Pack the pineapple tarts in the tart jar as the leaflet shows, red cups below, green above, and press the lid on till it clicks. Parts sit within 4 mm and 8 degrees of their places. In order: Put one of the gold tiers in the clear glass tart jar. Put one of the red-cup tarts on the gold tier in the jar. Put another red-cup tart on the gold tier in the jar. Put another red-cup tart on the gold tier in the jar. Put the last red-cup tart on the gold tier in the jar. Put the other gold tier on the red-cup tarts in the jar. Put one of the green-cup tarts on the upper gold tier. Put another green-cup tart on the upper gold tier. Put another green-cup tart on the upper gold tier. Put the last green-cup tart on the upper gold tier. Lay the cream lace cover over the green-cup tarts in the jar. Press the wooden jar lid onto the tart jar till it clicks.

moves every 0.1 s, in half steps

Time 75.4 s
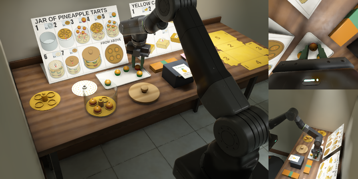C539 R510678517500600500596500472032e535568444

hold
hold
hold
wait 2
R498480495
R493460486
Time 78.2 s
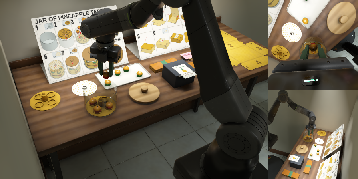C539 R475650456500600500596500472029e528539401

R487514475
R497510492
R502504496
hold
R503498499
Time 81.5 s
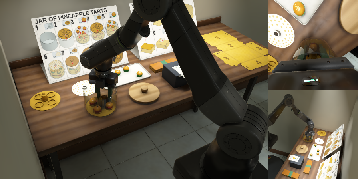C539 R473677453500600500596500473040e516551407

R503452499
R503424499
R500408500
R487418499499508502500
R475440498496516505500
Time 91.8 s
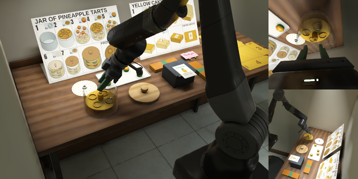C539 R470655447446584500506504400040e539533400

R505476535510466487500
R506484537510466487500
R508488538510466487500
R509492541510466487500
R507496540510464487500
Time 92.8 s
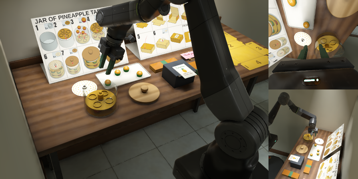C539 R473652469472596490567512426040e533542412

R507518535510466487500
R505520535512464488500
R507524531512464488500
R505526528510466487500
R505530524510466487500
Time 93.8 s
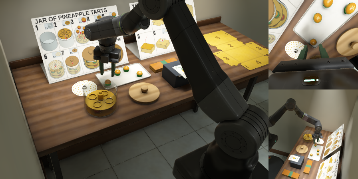C539 R475668482499600499598500481040e520556421

R504520500503494499500
R503508499
hold
hold
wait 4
R502518501
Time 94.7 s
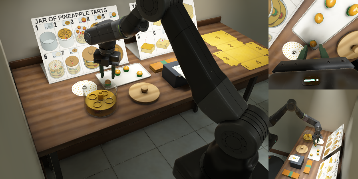C539 R475671482500600500599500484040e519558421

R502536501
R503538499498500499500
R501526498
R503514499
R503504499
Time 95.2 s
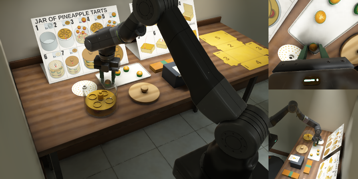C539 R475679483500600499599500484040e517562423

hold
hold
R501498498500500500492
hold
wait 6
R502498501502500501497
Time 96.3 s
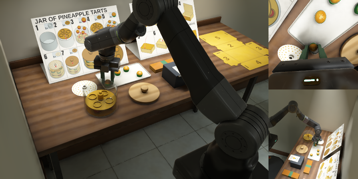C539 R475679482500600499599499484032e516562423

hold
hold
hold
hold
hold
R503474499
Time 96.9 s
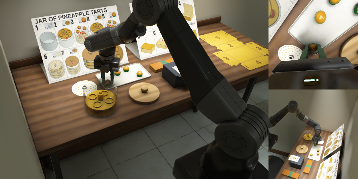C539 R475678483500600500599500484030e516562423

R502450496500498500500
R503442493500484500500
R504450491500470500500
R504454486498462499500
R503468488500474500500
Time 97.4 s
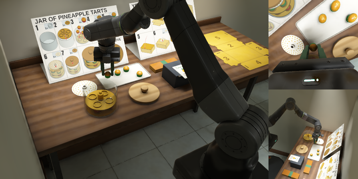C539 R475665480500600500600500506029e520555419

R502488494500490500500
hold
hold
hold
R502488494500492500500
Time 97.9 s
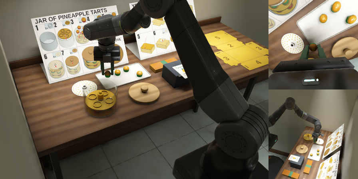C539 R475664480501600500600499508029e521554418

R504478491500482500500
R503468482500472500500
R505464472500466500500
R507464464500462500500
R508470460500462500500
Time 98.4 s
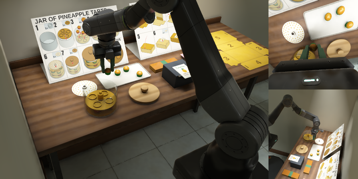C539 R476656473501600500593499537029e524548413

R507474457500462500500
R505474457500462500500
R505476457500462500500
R506478455500462500500
R509482454498462499500
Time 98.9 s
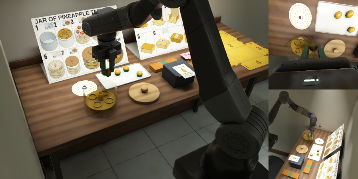C539 R477650462500600501574499567029e528541404

R509484454498462499500
R507486453499462502500
R508488451499462502500
R508492449500462500500
R508498451500462500500
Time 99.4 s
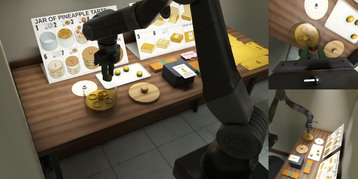C539 R479647449500600500545500589029e532536396

R507506457500466500500
R506512466500470500500
R506518476500480500500
R504520486
R503514493500498500500
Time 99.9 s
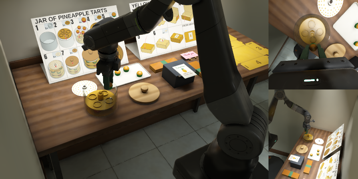C539 R480652442500600500528500596029e533534393

hold
hold
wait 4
R502520501
R504544502
R504562502497500501500
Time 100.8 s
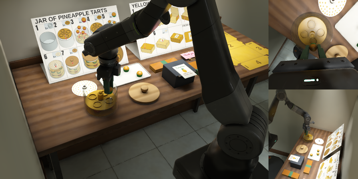C539 R480659442500600500527500596029e530536395

R503564499
R503552499
R503532499
R503514499
hold
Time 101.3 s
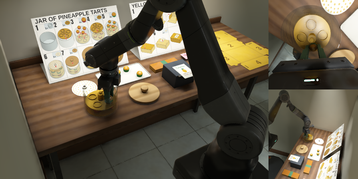C539 R480669442500600499527501596029e524541398

hold
R503498499500500500511
hold
hold
hold
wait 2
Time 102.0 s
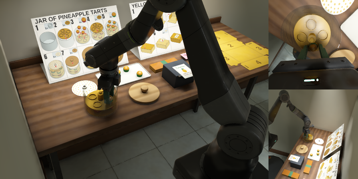C539 R480669442500600499527501596040e524541399

R503494499
R503478499
R502456501
R502432510
R503420523
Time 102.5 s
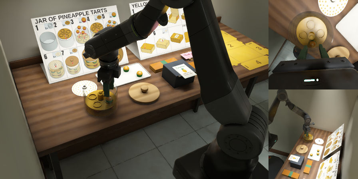C539 R480658444500600499527501596040e528538396

R507434551
R511458578
R512484596
R510498600
R511510598
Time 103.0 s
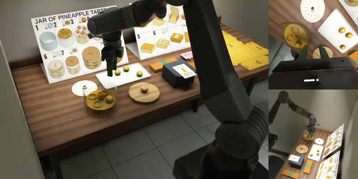C539 R482651466500600499527501596040e531540405

R511518598
R512526596
R511532593
R510538589
R509542586
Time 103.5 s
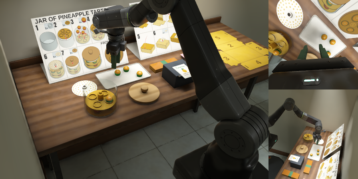C539 R484660492500600499527501596040e526553422

R509548577
R507550561
R506542537
R504528517
R503512503
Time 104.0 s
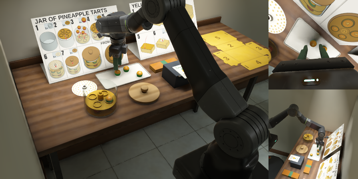C539 R485671504500600499527501596040e524565434

hold
R501498498502500501500
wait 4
R501498498
hold
hold
R501498498
hold
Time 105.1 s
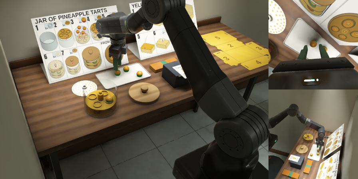C539 R485671504500600500527500596040e523565433

hold
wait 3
R503516499
R503534499
R503538499501502498500
R503528499
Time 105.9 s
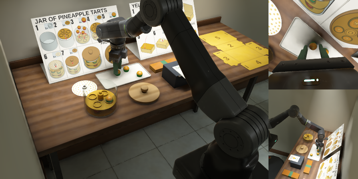C539 R485677504501600500528500596040e522568435

R502514496
hold
hold
hold
R502498501500500500492
hold
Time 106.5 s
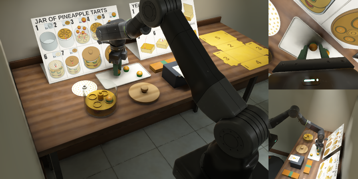C539 R485678504501600500528500596040e522569435

hold
hold
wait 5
R501500498500500500497
hold
hold
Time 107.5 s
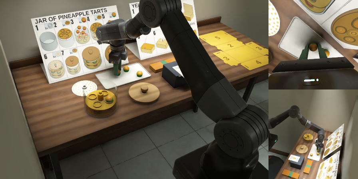C539 R485679504501600500528500596032e522569435

hold
hold
hold
hold
R502476496
R498454488
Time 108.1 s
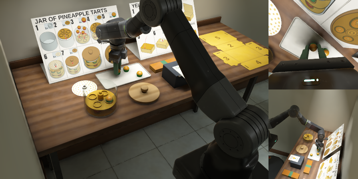C539 R485675503501600500528500596030e522568435

R490436468
R480430444
R470430427
R467440419
R467450414499498502500
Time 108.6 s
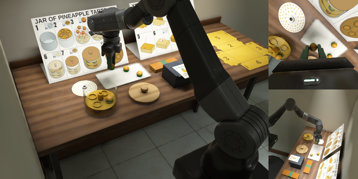C539 R478659486501600500528500596030e523554422

R467456413
R466460410
R465464407
R464470405
R464476405
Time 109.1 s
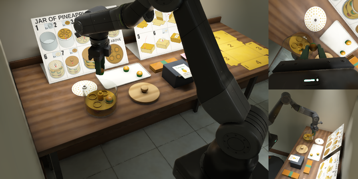C539 R468649461500600500527500596030e524544405

R465488412
R470500422
R482514449
R493518475
R499512491
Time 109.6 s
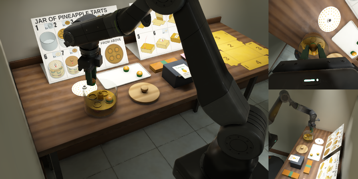C539 R462652447500600500527500596030e522542397

R502502496
hold
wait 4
R504498502
hold
hold
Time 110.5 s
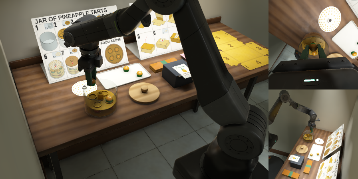C539 R462652447500600500527500596030e522542397

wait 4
R503520499
R501544498
R501562498
R503566499
R503552499
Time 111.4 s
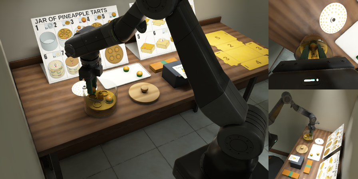C539 R462664447500600500527500596030e517547400

R503532499
R503514499
hold
R503498499
hold
R503498499500500500510
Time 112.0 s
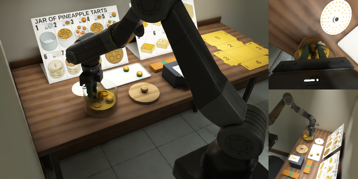C539 R462669447500600500527500596030e515549401

hold
hold
hold
R503492499
R503472499
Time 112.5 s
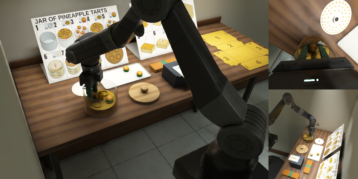C539 R462668447500600500527500596040e515549401

R504450502500502500500
R516430513500508500500
R529422529500514500500
R552442552500522500500
R568470570500528500500
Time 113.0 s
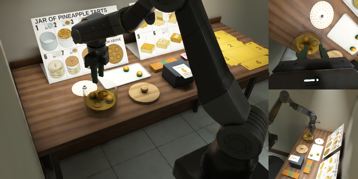C539 R470652456500600500540500592040e524542400

R577494580500532500500
R576506582500532500500
R577516580500532500500
R575520579500532500500
R576526577500532500500
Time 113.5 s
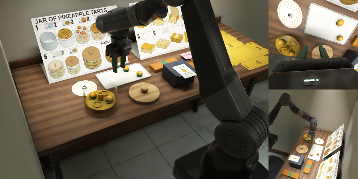C539 R490655478499600499565501576040e531543413

R574528577503532499500
R574534577503532499500
R570538575500532500500
R566542569500530500500
R559542562501528498500
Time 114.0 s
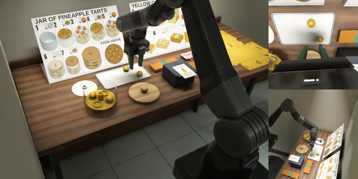C539 R509666498500600499584501554040e536551428

R541536541503518499500
R521526522502508501500
R508512506
hold
R501498498
hold
